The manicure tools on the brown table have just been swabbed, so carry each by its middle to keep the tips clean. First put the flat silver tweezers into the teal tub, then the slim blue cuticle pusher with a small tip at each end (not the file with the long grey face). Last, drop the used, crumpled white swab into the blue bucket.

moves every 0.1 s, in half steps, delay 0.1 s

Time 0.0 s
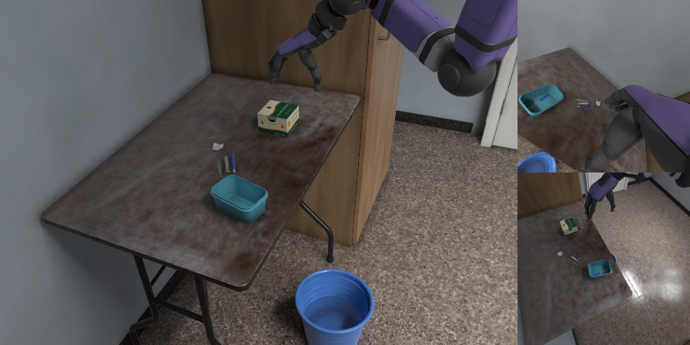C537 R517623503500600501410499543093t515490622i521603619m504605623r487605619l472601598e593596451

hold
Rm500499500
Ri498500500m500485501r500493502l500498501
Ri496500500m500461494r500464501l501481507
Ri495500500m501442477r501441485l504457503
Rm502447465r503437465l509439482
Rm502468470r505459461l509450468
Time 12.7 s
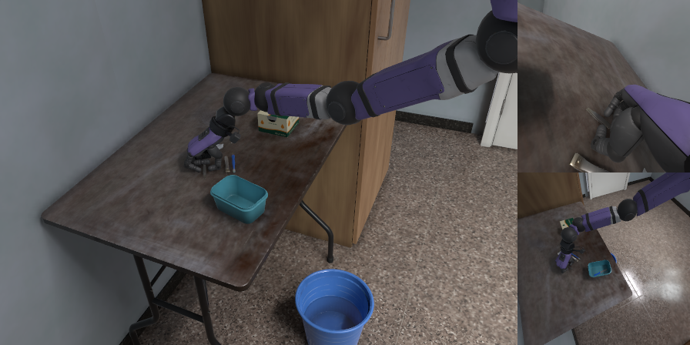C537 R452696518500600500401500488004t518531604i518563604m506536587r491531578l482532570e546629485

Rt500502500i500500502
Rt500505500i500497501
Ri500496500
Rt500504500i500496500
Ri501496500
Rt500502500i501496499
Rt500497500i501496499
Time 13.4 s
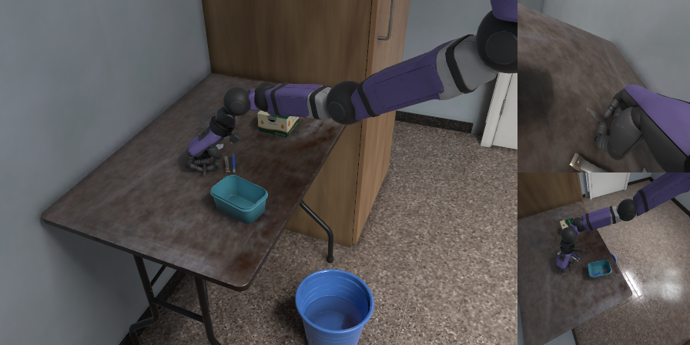C537 R452696518500600500401500488000t518536604i519559604m506536587r491531578l482532570e546629485

Rt500498500i500499500
R502504499t500501499i500498499m500499498r500500498l501500499
Rt500504499i500498499m500498496r500499496l502499496
Rt500505499i500497499m500498496
Rm500498496r500499496l502499496
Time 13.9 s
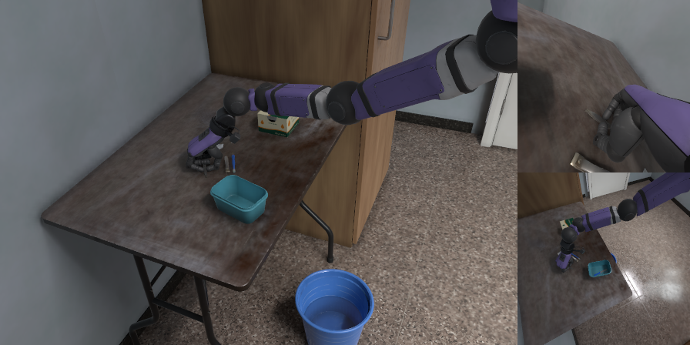C537 R453696518500600500401500488000t518537603i519556603m506535585r491531577l482532569e546629485

Rt501504499i501497499m500498496r500499496l501499496
Rm500498496r500499496
Rm500499496r500499496l501500497
Rm500499496r500499496l501500497
R501500497
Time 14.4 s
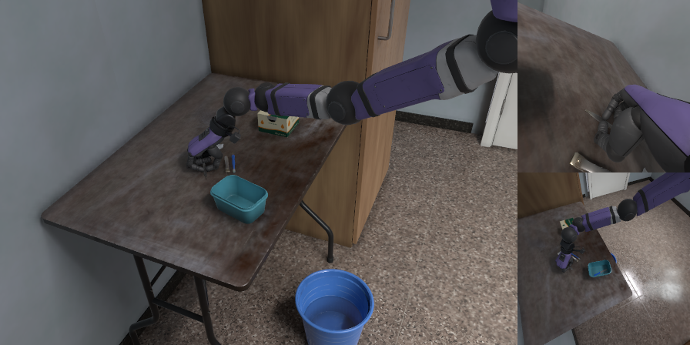C537 R453696518500600500401500488000t518538604i520555603m506533579r492529572l483530563e546629485

R501490497m500499496r500499496
R502474496t500504498i500496498l500501499
R506452491501500502500m500500497r500500497
R515440478503502505500
R526438456506506506500m500501498r500501498
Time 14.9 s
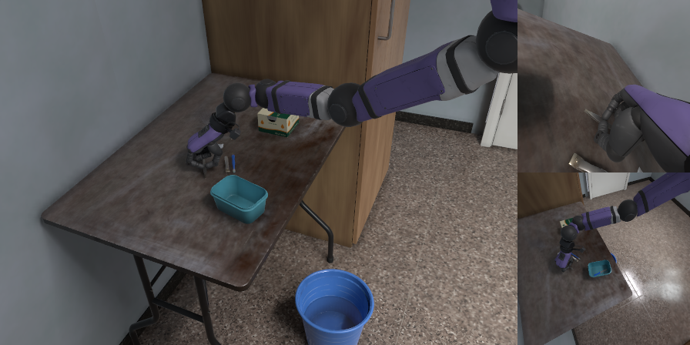C537 R453691517500600500401500489000t518538604i520555603m506532574r492528568l483531559e547631484

R539446439506508506500r500501498l501500500
R548452423507508507500
R555458413509510511500
R563470403509512511500
R564480398509512511500
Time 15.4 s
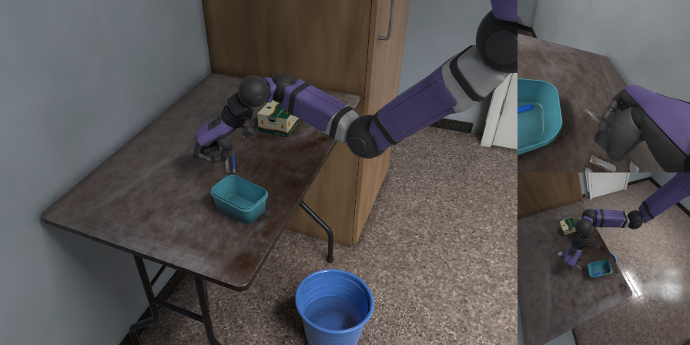C537 R463677502493599507400493495000t518538604i519555603m507533572r492529567l483531559e559647472

R561488400509512511500
R557494405509512511500
R548498423508510509500
R532498447506506506500
R517498475
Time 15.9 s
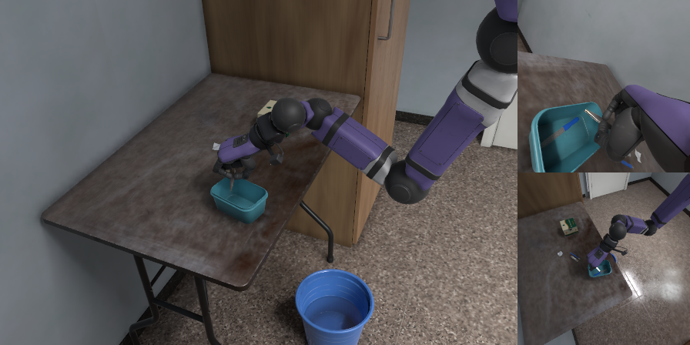C537 R477674479485597517401484504000t518538604i519555603m507533572r492529567l483531559e578663451

R507500488503502501500
hold
R502502496500500500500
hold
hold
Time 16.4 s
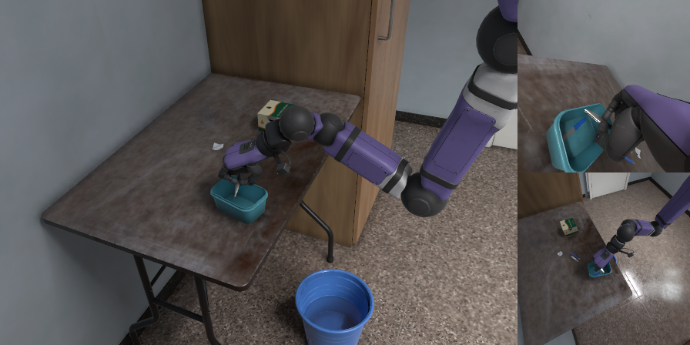C537 R480674475484597519402483506000t518538604i519555603m507533572r492529567l483531559e583665446

hold
hold
R498520501
R498542501
R502560499
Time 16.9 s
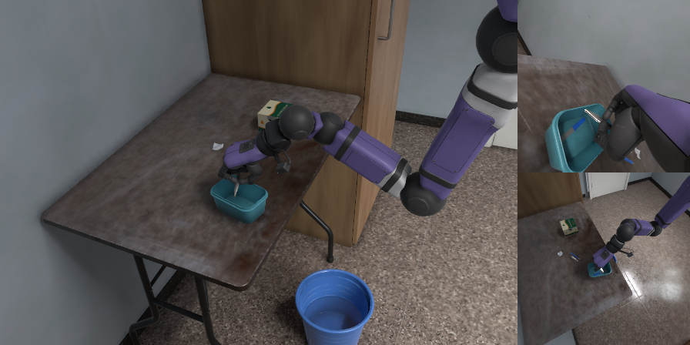C537 R479675475484597518402483506000t518538604i519555603m507533572r492529567l483531559e583665445

R503560501
R501552502
R503540501
R500522500
hold
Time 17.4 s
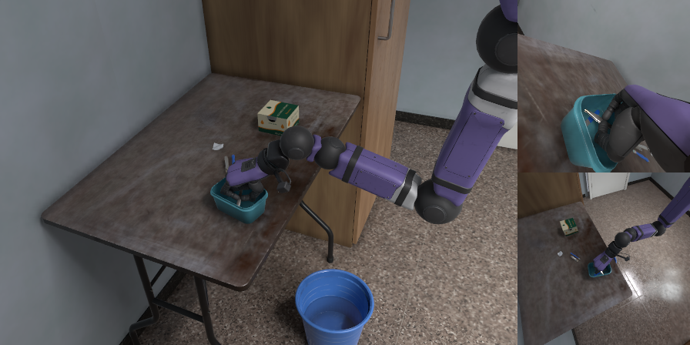C537 R479688475484597518402483505000t518538604i519555603m507533572r492529567l483531559e590667441

hold
hold
hold
Rt500503498i501497498m500500501l500500502
Rt500499501i500502500m500501507r500500503l500501504
Rt500495501i499506501m500501506r500499506l500500505
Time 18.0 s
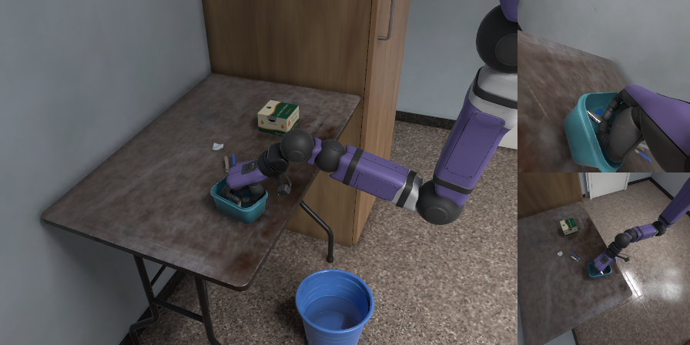C537 R479689475484597518402483505000t518538604i520555603m507533573r492529567l483531559e590667441

Rt499494501i498508502m500503511r499502509l499501510
Rt500495500r499502507
Rm500502507r499502505
Ri500501500
Rm500501502l500501502
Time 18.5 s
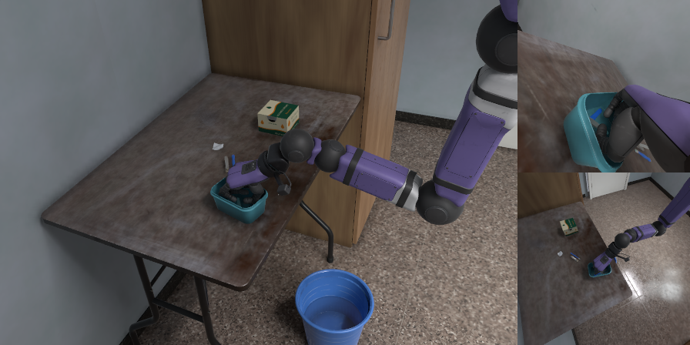C537 R479689475484597518402483506001t518533604i518563605m507536585r491531577l482532569e590667441

R500486500
R500460500
R498436501l501500501
R497428499
R500444500
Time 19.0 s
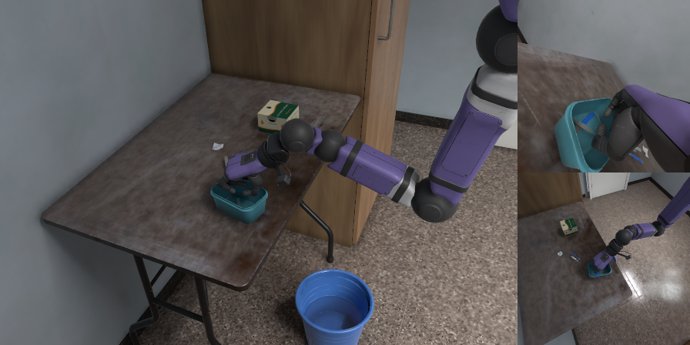C537 R479681475484597519402483506002t518533604i518563605m507536587r491531578l482532570e588666442

R500472500
R500494500
hold
hold
R501502516499502498500t499496500i499504500
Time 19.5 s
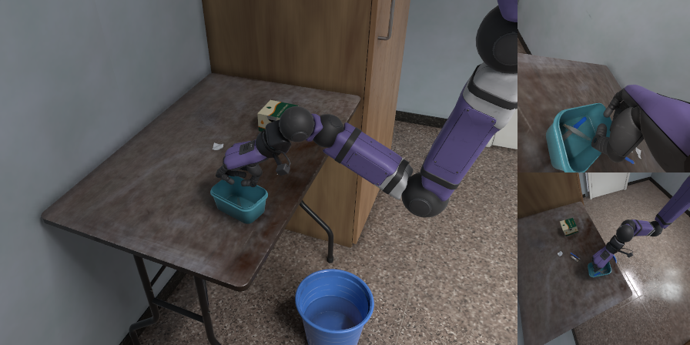C537 R479675475484597519402483506002t518533604i518563605m507536587r491531578l482532570e584665445

R503502529498504497500t498488501i498512500
R503502541499506496500t498482506i497520506
R502504539498506494500t498481513i497522515
R503504537498504494500t499481516i498517516
R502502539497504495500t500486511i500509510
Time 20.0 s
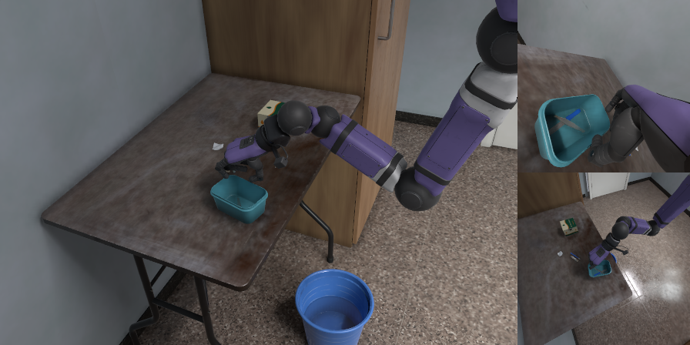C537 R480676483488598518401486510032t516514613i515585616m507536587r491531578l482532570e580664449

R503502541497504495500
R504504538497506495500t500496502i500502500
R502502539498506497500i500502500
R501502538498504497500i500502500
R504502538498504494500
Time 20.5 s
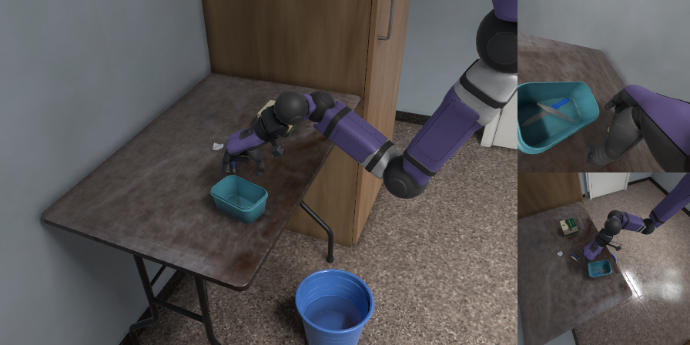C537 R481676493492598516401490514047t516502622i515592622m507536587r491531578l482532570e576661456

R502502539498506494500
R502502539497506495500
R504502538497506495500
R503500541497504495500
R502502539497504495500
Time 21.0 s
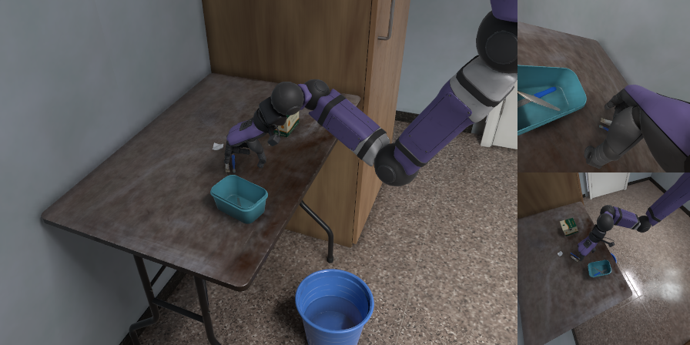C537 R482677503498599514402495518048t515502622i515593622m507536587r491531578l482532570e572658463

R503502541498506497500
R504502538498506497500
R504502538498506494500
R502502539498504494500
R502502539497504495500
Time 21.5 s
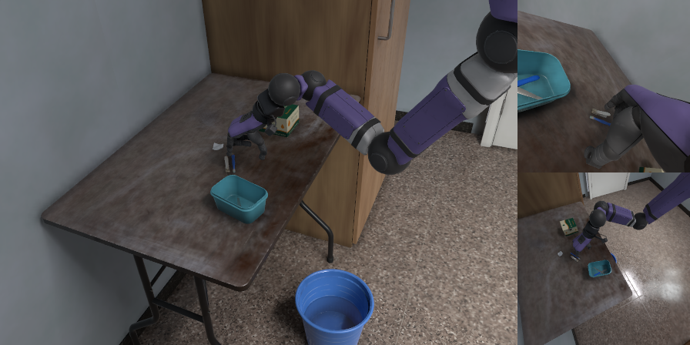C537 R483677512502599512403500523048t515502622i515593622m507536587r491531578l482532570e569654470

R504502538498506497500
R503500537498506497500
R503500529498504497500
R502500521
R502500511
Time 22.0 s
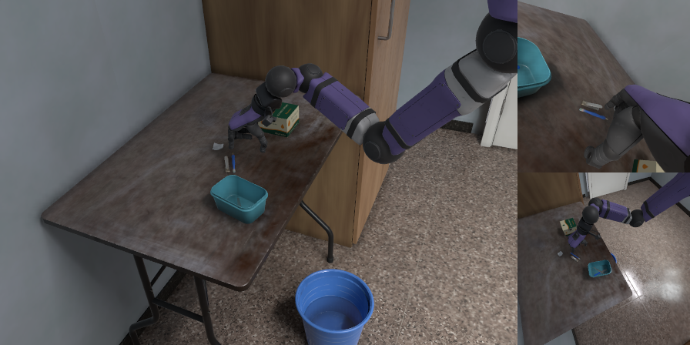C537 R484678521506599509404503526048t515502622i515593622m507536587r491531578l482532570e567650475

hold
hold
hold
R501506504500488500500
R501514509500476500500
R500518512500470500500
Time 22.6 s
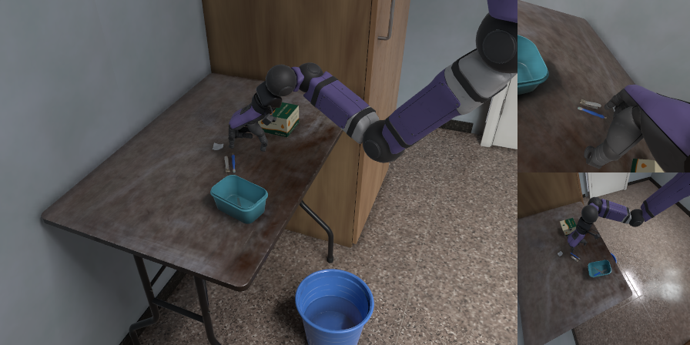C537 R484678522506599509403503524048t515502622i515593622m507536587r491531578l482532570e567650476

R499518510500472500500
R500518507500474500500
R501518509500476500500
R503518508500480500500
R500518507500484500500
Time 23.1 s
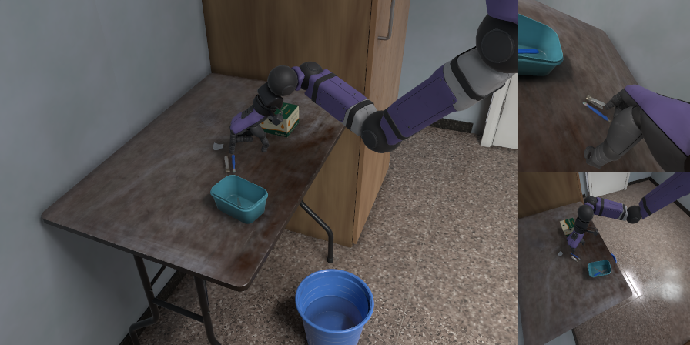C537 R484683524504599511400504501048t515502622i515593622m507536587r491531578l482532570e567646481

R499518503500488500500
R499518503500490500500
R497520502
R493522500
R494518499
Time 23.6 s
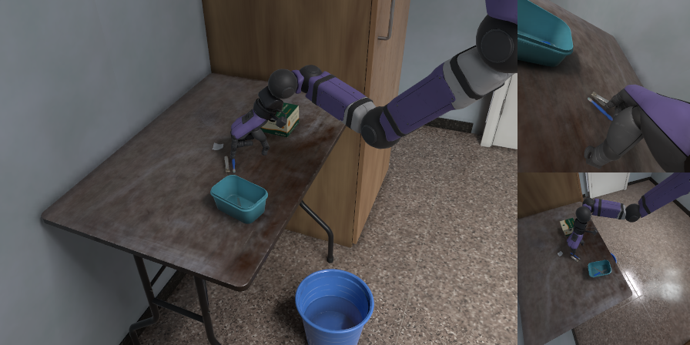C537 R484687526503599511401504490048t515502622i515593622m507536587r491531578l482532570e567645483

R499512498
R508508502
R516508502
R524506501
R530504502
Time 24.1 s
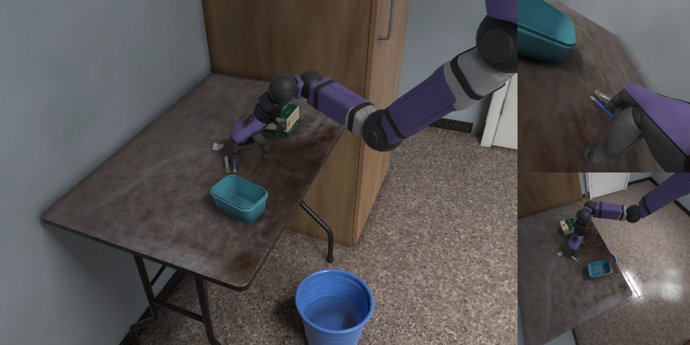C537 R484690526502599511401503490048t515502622i515594621m507536587r491531578l482532570e568647482

R533504502
R533504502
R533504502i501498501
R533504502i501497501
R523502502
